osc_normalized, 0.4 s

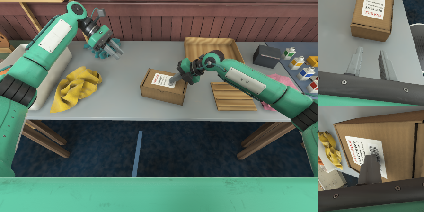R 640 -64 853, 21 70 -68, -19 -66 -73, 0. L 708 186 947, -19 -68 -71, -96 27 0, 30. Base. Head 0 54. Camera 127 0 1343, 59 0 -81, 0 -100 0

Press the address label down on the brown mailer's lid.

[0.003, -0.001, 0.082, 0.000, 0.000, 0.000, 1.00, 0.003, 0.001, -0.003, 0.000, 0.000, 0.000, 0.45, 0.000, 0.000, 0.000, 0.000, 0.000]
